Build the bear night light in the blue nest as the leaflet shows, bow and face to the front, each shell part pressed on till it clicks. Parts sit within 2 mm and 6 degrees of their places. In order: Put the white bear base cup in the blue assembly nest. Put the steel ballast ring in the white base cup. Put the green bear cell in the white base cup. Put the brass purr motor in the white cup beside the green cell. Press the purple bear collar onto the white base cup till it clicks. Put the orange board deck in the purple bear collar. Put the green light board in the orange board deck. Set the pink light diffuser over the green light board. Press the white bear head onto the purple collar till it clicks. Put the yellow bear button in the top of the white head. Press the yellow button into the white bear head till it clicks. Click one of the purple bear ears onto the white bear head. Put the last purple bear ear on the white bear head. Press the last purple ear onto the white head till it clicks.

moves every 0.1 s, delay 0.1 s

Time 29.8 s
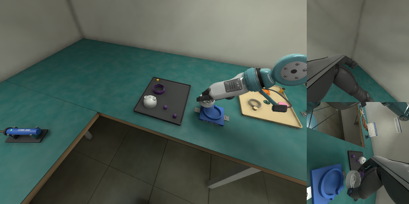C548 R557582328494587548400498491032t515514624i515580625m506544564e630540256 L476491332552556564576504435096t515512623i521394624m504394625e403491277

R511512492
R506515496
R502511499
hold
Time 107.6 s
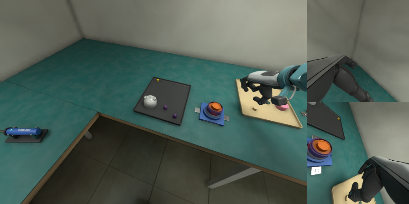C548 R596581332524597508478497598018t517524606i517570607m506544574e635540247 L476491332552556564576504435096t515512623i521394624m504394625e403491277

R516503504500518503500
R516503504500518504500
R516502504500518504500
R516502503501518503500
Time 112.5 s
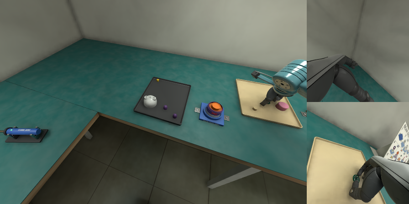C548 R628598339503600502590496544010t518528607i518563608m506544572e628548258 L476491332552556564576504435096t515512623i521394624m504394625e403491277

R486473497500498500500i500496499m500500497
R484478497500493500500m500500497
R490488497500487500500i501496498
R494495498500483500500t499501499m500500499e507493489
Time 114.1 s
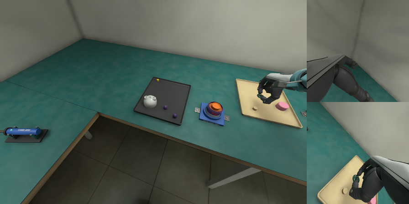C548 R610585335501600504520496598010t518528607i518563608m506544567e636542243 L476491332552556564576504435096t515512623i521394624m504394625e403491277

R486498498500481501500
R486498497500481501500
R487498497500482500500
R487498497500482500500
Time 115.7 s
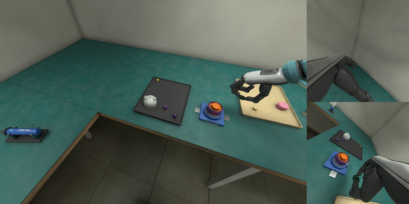C548 R586581330497600502420496560010t518528607i518563608m506544567e633543250 L476491332552556564576504435096t515512623i521394624m504394625e403491277

R486498497499481500500
R486498497499481500500
R486497497500481500500
R486497497500481500500e491498515
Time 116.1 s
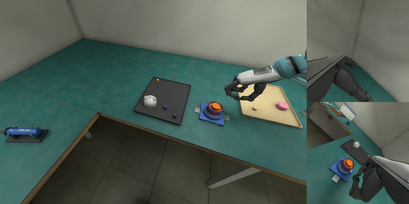C548 R580581328496600501407496535010t518528607i518563608m506544567e630544256 L476491332552556564576504435096t515512623i521394624m504394625e403491277

R486497497500481500500
R486498497500481500500
R486499497500481500500
R486498497500481500500
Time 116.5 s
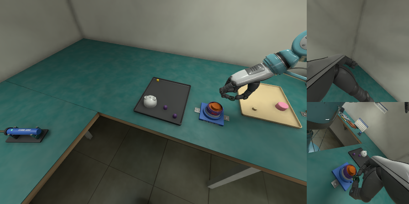C548 R574580327496600500400496508010t518528607i518563608m506544567e626544263 L476492333552556564576504435096t515512623i521394624m504394625e403491277

R487497497500482499500
R488498497500482499500
R490499497500481500500
R493500498500481500500
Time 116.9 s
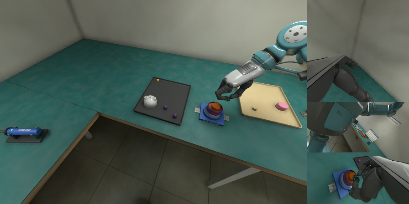C548 R568579326497600500402497480010t518528607i518563608m506544567e620545270 L476492333552556564576504435096t515512623i521394624m504394625e403491277

R495500499500482500500
R493503498499486500500
R488508497500491500500e493500507
R488514497500496500500
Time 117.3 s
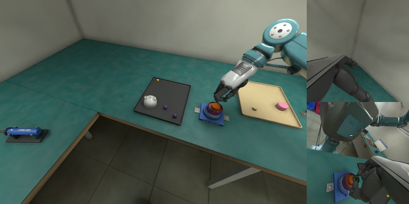C548 R565580325497600498410496458010t518528607i518563608m506544567e614545276 L476492333552556564576504435096t515512623i521394624m504394625e403491277

R492518498
R496516499
R499508500
hold
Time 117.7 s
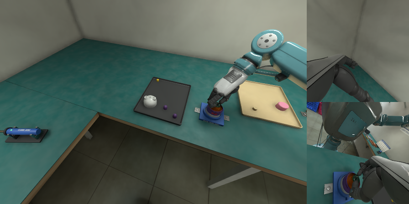C548 R562586324497600498410496456010t518528607i518563608m506544567e613547276 L476491332552556564576504435096t515512623i521394624m504394625e403491277

hold
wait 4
R500501500500497499500
R500501501500495499500
R500503501500496499500
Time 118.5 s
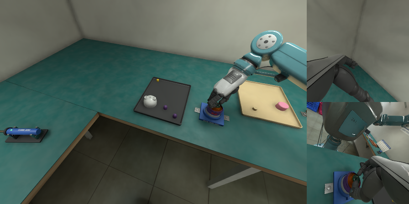C548 R562586324497600498411497454010t518528607i518563608m506544567e613547277 L476491332552556564576504435096t515512623i521394624m504394625e403491277

R500504500
R500504500
hold
hold
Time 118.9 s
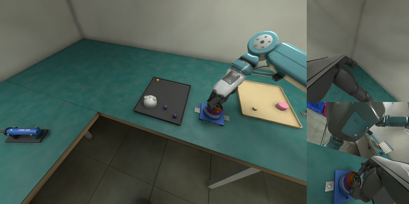C548 R562587324498600498413497451010t518528607i518563608m506544567e612547278 L476491332552556564576504435096t515512623i521394624m504394625e403491277

Rt499502498
hold
Rt499503498m500500499
Ri500495498
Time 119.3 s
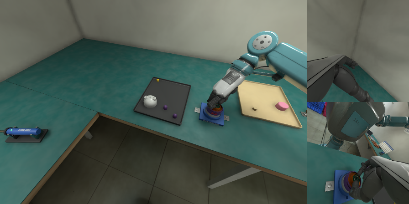C548 R562587324498600498413497451010t517528606i518563608m506544567e612547278 L476491332552556564576504435096t515512623i521394624m504394625e403491277

Rm500501498
Ri501496499
R500501500t500501500i501498500m500500501
R500500500t500499500i500501500
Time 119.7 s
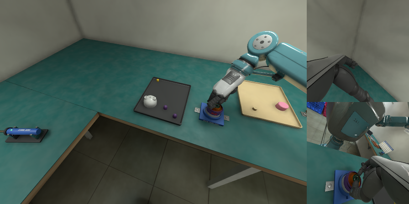C548 R562587324498600498413497451010t517529607i518564608m506545565e612547278 L476491332552556564576504435096t515512623i521394624m504394625e403491277

Rt500498500
Rt500497501i500502500
Rt500497500i500503500
R500499500t500495501i500505500
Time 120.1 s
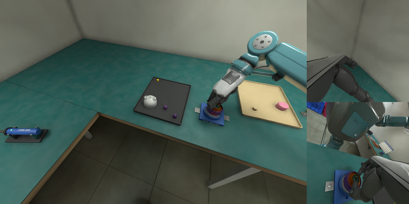C548 R562587324498600498413497451012t517527607i518565608m506544567e612547278 L476491332552556564576504435096t515512623i521394624m504394625e403491277

R500492500
R500485500t499497500i499503500
R500483500t499501499m500500504
R500486500t500502499m500500505
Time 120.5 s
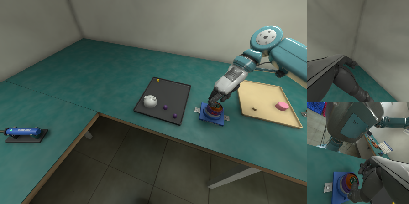C548 R562583324498600498413497451019t517522607i517569608m506544567e612546278 L476491332552556564576504435096t515512623i521394624m504394625e403491277

R500492500m500500505
R500497500m500500504
hold
hold
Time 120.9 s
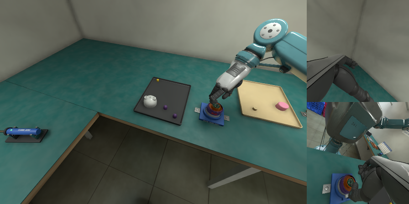C548 R562580324498600498413497451017t517524606i517569608m506544574e612544278 L476491332552556564576504435096t515512623i521394624m504394625e403491277

hold
Rt500499501i500501502
Rt501494508i499508510
Rt502481516i498522516
Rt499470516i498529514
Rt498470509i500524506
hold
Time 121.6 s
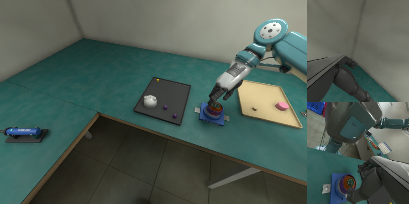C548 R562580324498600498413497451044t518508622i515591624m506544574e612544278 L476491332552556564576504435096t515512623i521394624m504394625e403491277

Rt498491499i501506499
Ri500504499
hold
R500499500t500503501i500492501
R504494500t500509501i500486501
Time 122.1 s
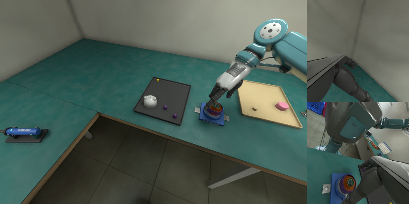C548 R562580324498600498413497451071t515488623i515605624m506544574e612544278 L476491332552556564576504435096t515512623i521394624m504394625e403491277

R509490501501500500500t500514501i500484501
R518492502503502501500t500513500i500487500
R527498502505505503500t500511500i500486501e518497484
R539502502507507504500t500511500i500488500
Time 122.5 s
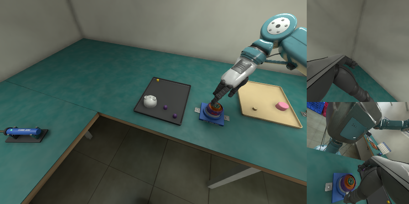C548 R566577325497600500412498452050t515501625i515588625m506544574e613543277 L476491332552556564576504435096t515512623i521394624m504394625e403491277

R548502502509508504500t500514500i500495500
R552503503509508504500t500506500
R553503503509508503500t500508500i500491499m500500499
R553503503510508503500t500499500i500498500m500500501
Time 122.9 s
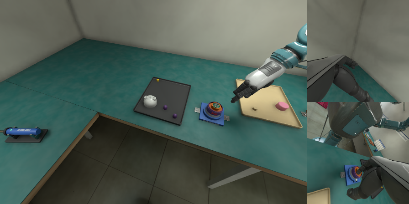C548 R585578326492599513408497462032t515514624i515579625m506544574e623544266 L476491332552556564576504435096t515512623i521394624m504394625e403491277

R552503503510508503500t500503500i500498500e515496478
R552503503510508502500t501512498i501490498m500500499e512496481
R552503504510508502500t500502500i500501500m500500499
R552503503509508502500m500500499
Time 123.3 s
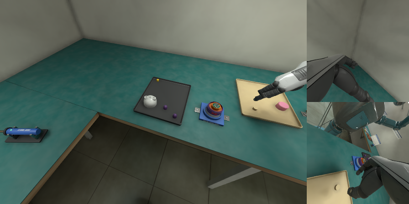C548 R607579328490595528404498473026t515518624i516574625m506544574e630543257 L476491332552556564576504435096t515512623i521394624m504394625e403491277

R550504503509508501500i499507501m500500501
R543504502509508501500
R534505501509507500500
R527511501506505500500
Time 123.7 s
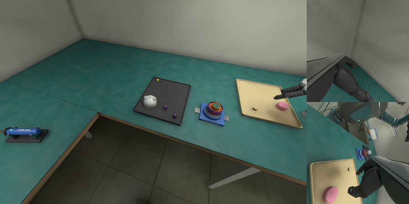C548 R628580330491590542401498484027t515518625i515576625m506544574e631544253 L476491332552556564576504435096t515512623i521394624m504394625e403491277

R521516502503503500500
R512520502
R505518501
R501511500
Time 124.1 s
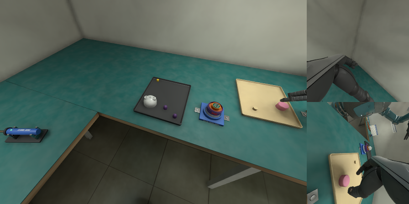C548 R637586331493588548401498489028t515517625i515576625m506544574e631546254 L476491332552556564576504435096t515512623i521394624m504394625e403491277

hold
hold
hold
hold
R500505500
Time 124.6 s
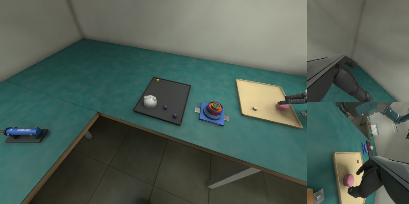C548 R638589331493588547401498489028t515517625i515576625m506544574e630547254 L476491332552556564576504435096t515512623i521394624m504394625e403491277

R500510500
R500512501
R500510500
hold
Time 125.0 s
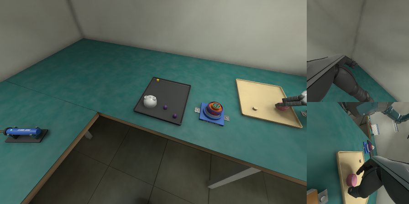C548 R638593331493588547401498489028t515517625i515576625m506544574e630548255 L476491332552556564576504435096t515512623i521394624m504394625e403491277

R500501500
R500500500
hold
Rt500504500i500498500
Rt500506500i500495500
Rt500506500
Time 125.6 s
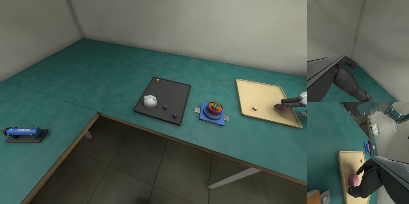C548 R638594331493588547401498489027t515518625i515576625m506544574e630549255 L476491332552556564576504435096t515512623i521394624m504394625e403491277

Rt500505500i500495500
Rt500505500i500496500
Rt500500499i500499500
Rt500504499i500496499m500500499
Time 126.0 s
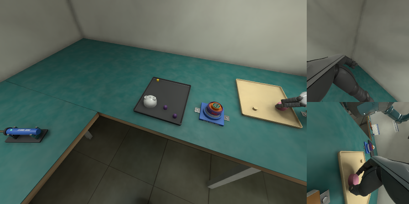C548 R638594331493588547401498489019t515523625i515572625m506544574e630549255 L476491332552556564576504435096t515512623i521394624m504394625e403491277

Rt501508498i501492498m500500497
R500499500t501509498i501491498
R498491500m500500497
R495482500m500500497e504491495
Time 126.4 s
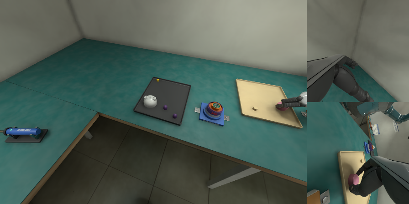C548 R638594331493588547401498489018t515524624i515570625m506544572e630549255 L476491332552556564576504435096t515512623i521394624m504394625e403491277

R487479499500498500500m500500497
R476482497500497500500m500500497
R464486496500495500500
R455489495500494500500m500500497
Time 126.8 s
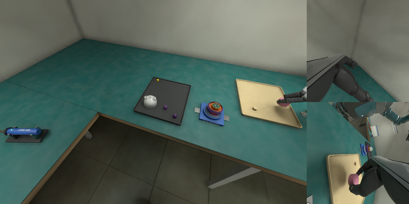C548 R632586331492588547401499487018t515525624i515570625m506544569e632546251 L476492332552556564576504435096t515512623i521394624m504394625e403491277

R450491495500493501500
R449491495500493501500e503497494
R449491495500493501500t500508499m500500497
R449490495500494501500
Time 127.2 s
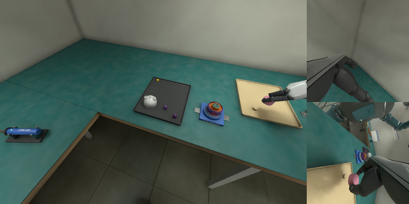C548 R612582328488588546403499477018t515525624i515570625m506544566e634545246 L476491332552556564576504435096t515512623i521394624m504394625e403491277

R449491495500493501500
R450491495500493500500m500501499
R450491495500493500500
R450491495500494501500e494499515
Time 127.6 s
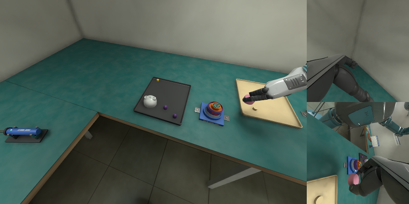C548 R590578326484588545405499468018t515524624i515570625m506544563e633546248 L476491332552556564576504435096t515512623i521394624m504394625e403491277

R454492495500494501500
R459493496500494501500
R468499497500495500500
R477506498500497500500
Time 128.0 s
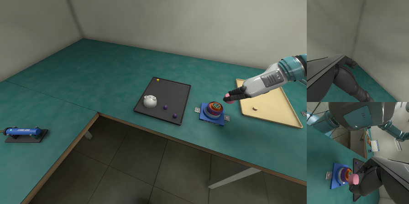C548 R570574324480588543408498460018t515524624i515570625m506545563e631546254 L476491332552556564576504435096t515512623i521394624m504394625e403491277

R487513499
R495516500
R498510500
hold
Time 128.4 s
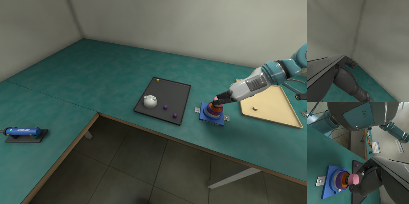C548 R563578323479588543410499457018t515524624i515570625m506545563e629548257 L476491332552556564576504435096t515512623i521394624m504394625e403491277

R500500500
hold
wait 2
R502502500
R503504500
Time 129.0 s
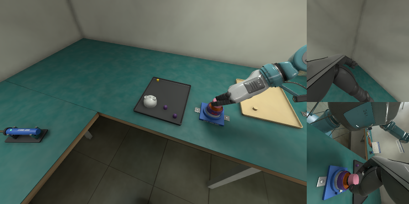C548 R563579323478588543410498457018t515524624i515570625m506545563e629548257 L476491332552556564576504435096t515512623i521394624m504394625e403491277

R502506500
R500508500
R500509500
R500508500
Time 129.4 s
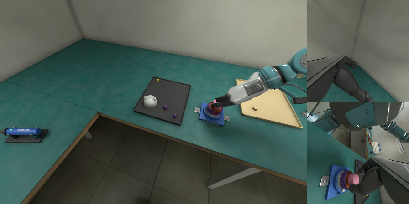C548 R564582323478588543410498457018t515524624i515570625m506545563e629549256 L476491332552556564576504435096t515512623i521394624m504394625e403491277

hold
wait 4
Rt501506499i501494499
R500499500t500502500i500498500
Rt500499500i500501500
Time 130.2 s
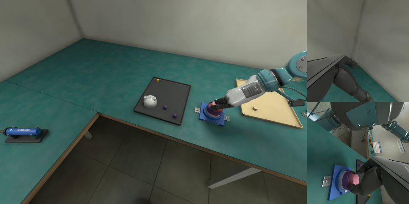C548 R564584323478588543410498457018t515524624i515570625m506545563e629550256 L476491332552556564576504435096t515512623i521394624m504394625e403491277

Rt500499500i500501500
Rt500498500i500502500
R499498500t500498500i500502500
R498490501t500493500i500506500m500500502
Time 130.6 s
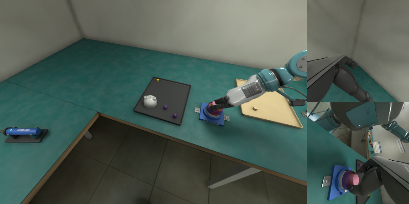C548 R564583323478588543410498457021t515522625i515573625m506545563e629550256 L476491332552556564576504435096t515512623i521394624m504394625e403491277

R495482501t500488500i500511500m500499506
R489482503499498499500t500485500i500514500m500500506e494491512
R481487505497496499500i500510500m500500506
R469492508496494498500m500500506
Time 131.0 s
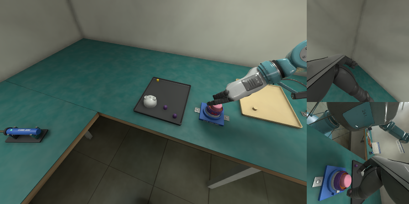C548 R560577324478588541410499456039t515510625i515585625m506544568e628548259 L476491332552556564576504435096t515512623i521394624m504394625e403491277

R459497510495493497500
R452498513494492497500
R448499513494491497500e458494542
R446499513494491496500m500500501
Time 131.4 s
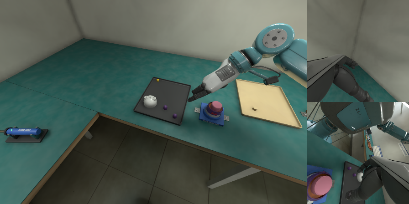C548 R542576328478592531416498446045t515506625i515587625m506544573e616548274 L476492333552556564576504435096t515512623i521394624m504394625e403491277

R446499513494491495500
R446499513495491496500
R447499513495492496500
R453499512495492496500
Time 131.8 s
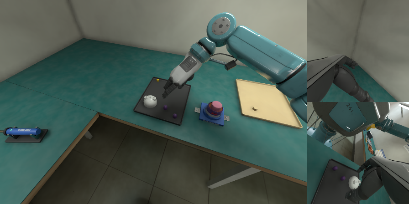C548 R519576333480596520424498435045t515506625i515587625m506544574e593544289 L476491332552556564576504435096t515512623i521394624m504394625e403491277

R460500510496493496500
R469507508498495497500
R477513506499497498500
R487517503e481501502
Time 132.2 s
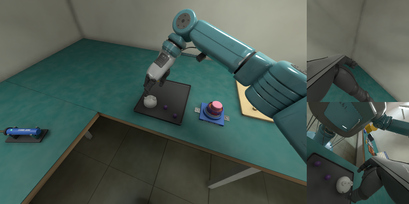C548 R504577337484598513430498428045t515506625i515587625m506544574e569540296 L476491332552556564576504435096t515512623i521394624m504394625e403491277

R494518502
R499512501
R500505500500500500500
hold
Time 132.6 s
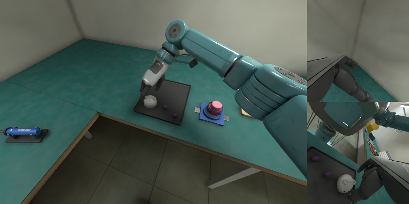C548 R501583338484598512430498428045t515506625i515587625m506544574e563542296 L476491332552556564576504435096t515512623i521394624m504394625e403491277

R500499500
hold
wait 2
R500507501
R499514501
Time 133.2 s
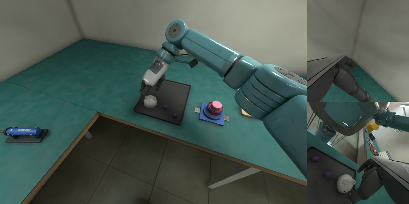C548 R501583338484598512431498428045t515506625i515587625m506544574e563542296 L476491332552556564576504435096t515512623i521394624m504394625e403491277

R499518501
R500518500
R500517500
R500514500
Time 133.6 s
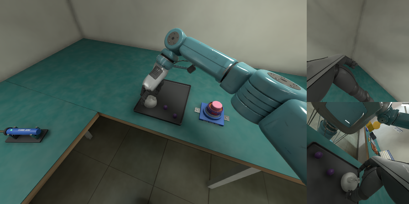C548 R501590338484598512431498428045t515506625i515587625m506544574e563545295 L476491332552556564576504435096t515512623i521394624m504394625e403491277

R500508500
hold
hold
hold
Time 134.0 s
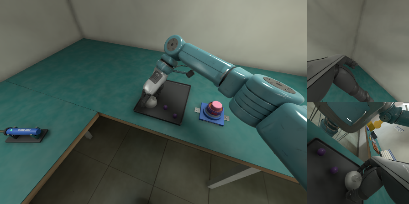C548 R501594338484598512431498428045t515506625i515587625m506544574e562547295 L476491332552556564576504435096t515512623i521394624m504394625e403491277

Rt500504500i500494500
hold
hold
Rt500503500i500495500
Rt500503500i500495500
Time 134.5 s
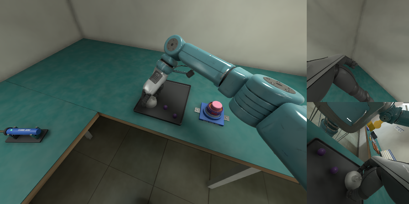C548 R501594338484598512431498428039t515509625i515582625m506544574e562547295 L476491332552556564576504435096t515512623i521394624m504394625e403491277

Rt500503500i500495500
Rt500504500i500495500
Rt500501500i500498500
Rt501505500i501495500m500500498
Rt501509499i501492499m500500497
R500495500
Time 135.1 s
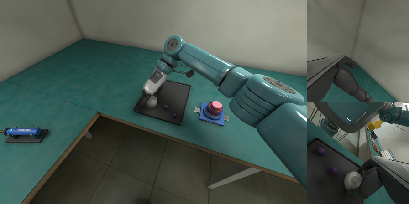C548 R501594338484598512431498428034t515511625i515577625m506544573e562547295 L476491332552556564576504435096t515512623i521394624m504394625e403491277

R500485500t500510499i500490499m500500497
R502472500t500510499m500500497
R505459499i501490499m500500497
R507456498500502500500m500500497e512476502
